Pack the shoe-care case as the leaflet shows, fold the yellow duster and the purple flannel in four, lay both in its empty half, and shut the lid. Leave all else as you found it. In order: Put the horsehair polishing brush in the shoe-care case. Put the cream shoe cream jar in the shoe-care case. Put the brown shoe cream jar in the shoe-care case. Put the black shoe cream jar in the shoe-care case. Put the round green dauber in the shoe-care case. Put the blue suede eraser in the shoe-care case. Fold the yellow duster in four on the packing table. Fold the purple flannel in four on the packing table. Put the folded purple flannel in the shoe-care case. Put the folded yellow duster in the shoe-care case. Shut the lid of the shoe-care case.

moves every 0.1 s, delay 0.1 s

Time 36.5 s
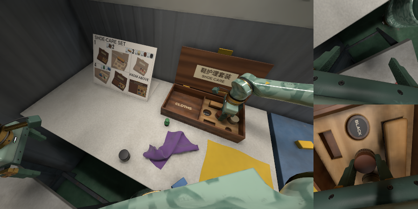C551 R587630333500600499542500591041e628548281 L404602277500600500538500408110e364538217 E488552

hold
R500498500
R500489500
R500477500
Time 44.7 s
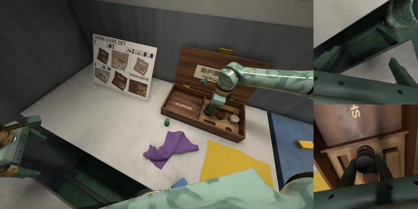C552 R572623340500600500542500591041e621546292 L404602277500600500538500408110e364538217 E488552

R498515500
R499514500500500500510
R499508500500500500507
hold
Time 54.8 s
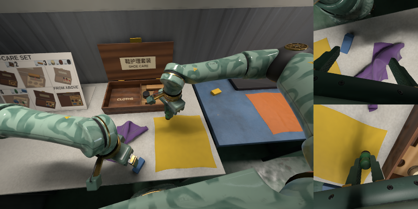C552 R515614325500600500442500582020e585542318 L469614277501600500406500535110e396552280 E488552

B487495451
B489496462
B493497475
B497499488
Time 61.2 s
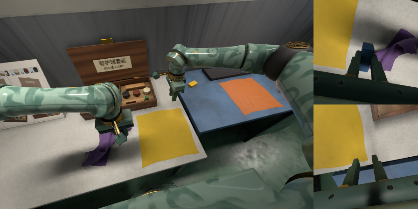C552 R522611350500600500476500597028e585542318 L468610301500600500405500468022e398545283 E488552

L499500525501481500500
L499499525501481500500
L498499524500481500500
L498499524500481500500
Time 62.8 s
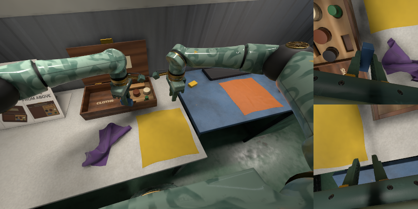C552 R522611350501600500476500597028e585542318 L466610343500600500488500401022e417542292 E488552

L499501524500481500500
L499505523501481500500
L499518520501484500500
L499530515501489500500
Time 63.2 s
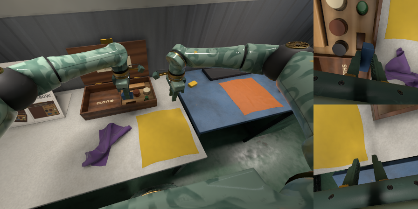C552 R522611350501600500476500597028e585542318 L465612353500600500515500401022e426545295 E488552

L499532508501494500500
L500525502
L500513499
L500504499
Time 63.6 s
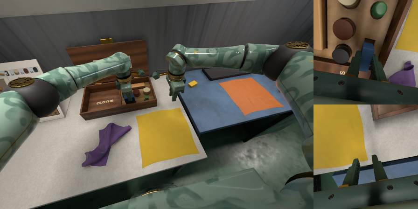C552 R522611350501600500476500597028e585542318 L465623356501600500523500403022e431551295 E488552

hold
hold
hold
R500499499
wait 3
L502504498499500501500
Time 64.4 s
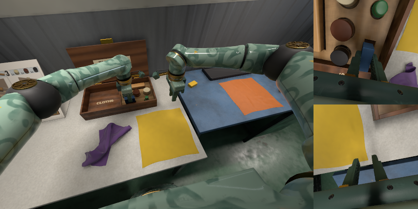C552 R522611350501600500476500597028e585542318 L465624356500600500523500403022e431551295 E488552

L503509496
L503512496
L501513498
L500513499
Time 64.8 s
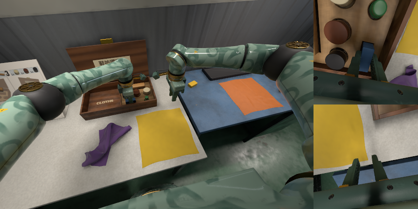C552 R522611350501600500476500597028e585541318 L466628355500600499523499403022e433554294 E488552

L500511499500499500510
L500506499500499500509
hold
hold
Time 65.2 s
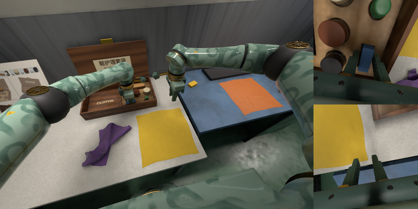C552 R522611350501600500476500597028e585542318 L466631356500600500524500403031e434556294 E488552

R499500499 L500500499
R493501494500498500500 L501492499
R485502487500496500500 L500482499
R477503479500494501500 L498472494e482480501
R472504475500493501500 L496468485500499500500
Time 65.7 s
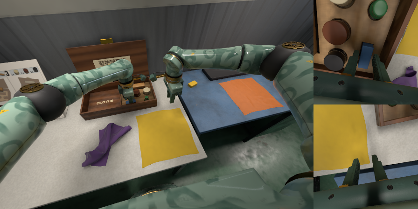C552 R516612345500600500471500596028e582542319 L466625355500600500524500403031e430551294 E488552

R476504478500494500500 L494475470500497500500
R482503484500496500500 L491484457500496500500
R491501491 L488489450499496500500
L489491450499495499500
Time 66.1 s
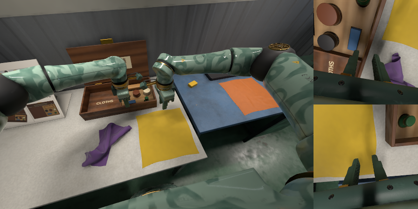C551 R509614339500600500465500594028e577544320 L463617339499600501528501404031e412543290 E488552

L490492454499495500500
L491493458499496500500e475485487
L492495467498497500500e481488489
L495496477
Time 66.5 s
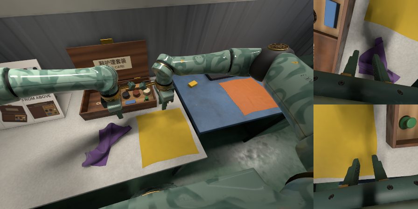C551 R509614338500600500465500594028e577544320 L458614322500600501534501406031e400538284 E488552

L498497488499499500500
L499499495
hold
L500500499
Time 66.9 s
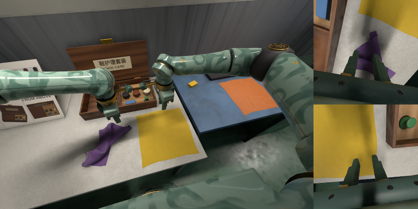C552 R509614338500600500465500594028e577544320 L458614319500600500535500406031e398537283 E488552

B499499499
B492496493
B480491482
B467485471
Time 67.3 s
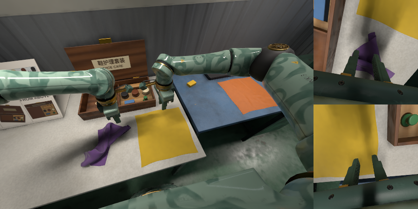C552 R509614338500600499465501594028e578543319 L458614319500600499535499406031e399537282 E488552

L503497497 B459481465
B458481465
B465484470
B477489479
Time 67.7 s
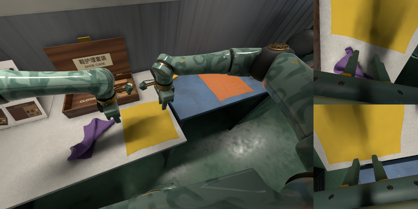C551 R508613339499600500465500594028e576544321 L457613319499600500535500406031e398537284 E488552

B490495491
hold
hold
hold
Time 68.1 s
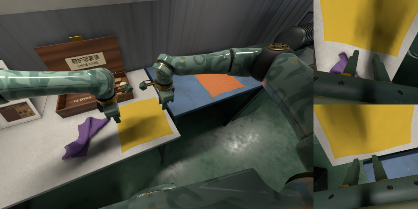C552 R509614338500600500465500594028e577544319 L458614319500600500535500406031e399537283 E488552

hold
hold
hold
R500507500500500500510 L500507500500500500507
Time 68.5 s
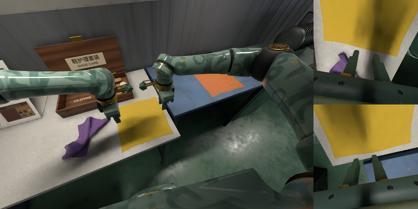C552 R509614338500600500465500594028e577544320 L458614319500600500535500406031e398537283 E488552

R500515500 L500515500
R500524500 L500524501
R500527500 L499527501
R500524499 L499524500
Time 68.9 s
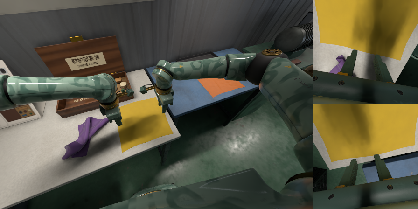C552 R509622339500600500465500594038e576549319 L458622320500600499535500406038e400543284 E488552

R500517499 L500517500
R500509499 L500509499
hold
hold
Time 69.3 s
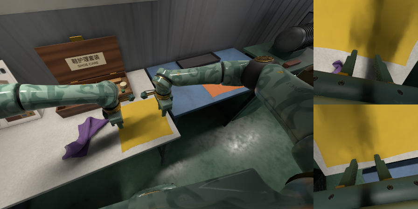C552 R509627339500600500465500594038e575551319 L458627320500600500535500406038e400546284 E488552

hold
R500506501 L500507500
R499514502 L500514501
R499517502 L501517501
R499515501 L501515501
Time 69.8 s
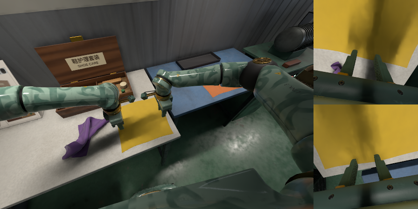C552 R508631339500600500465500594038e574554319 L458631320500600500535500406038e401549284 E488552

R500513500 L500513500
R500511499 L500510499
R500506500 L500506499
hold
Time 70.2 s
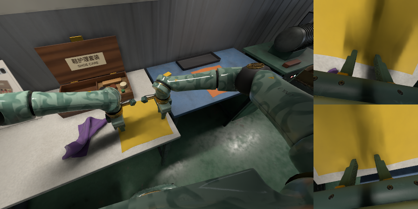C551 R508636340500600500465500594038e573556319 L458636320500600500535500406038e402552284 E488552

hold
R501503499500499500490 L500502500500500500490
R501502499500499500490 L500502500500500500490
R501502500500500500490 L499502500500500500490
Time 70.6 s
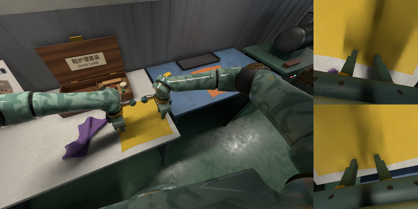C551 R508636340500600501465499594028e573556319 L458636320500600500535500406028e402552284 E488552

R500502500499500500490 L499502500500500500490
R500502500500500500491 L499502500500500500490
R501502500500500500491 L499501500500500500491
R501501500500500500495 L499501500500500500491
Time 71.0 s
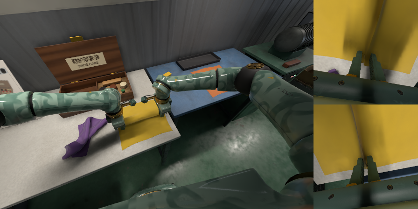C551 R508636340500600500465500594009e573556319 L458636320500600500535500406009e402552284 E488552

L499501500500500500495
R501497500 L500497500
R501494500 L500495500
L499495499
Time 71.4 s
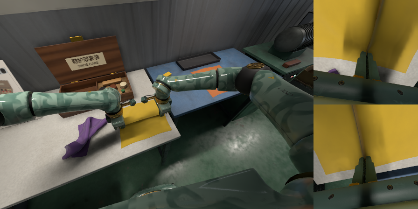C552 R508635339500600500465500594003e573555318 L458635320500600500535500406002e402551284 E488552

R500497500 L499497499
hold
hold
R501489499 L500489499
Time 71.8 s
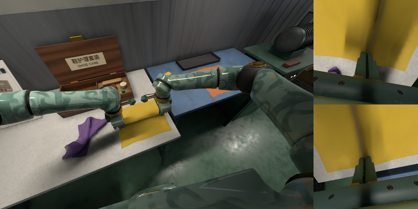C552 R508634340500600500465500594003e573555319 L458634320500600500535500406002e401551284 E488552

R501477499 L500477499
R500464500 L500464500
R500457500 L500456500
R500452499 L500451500
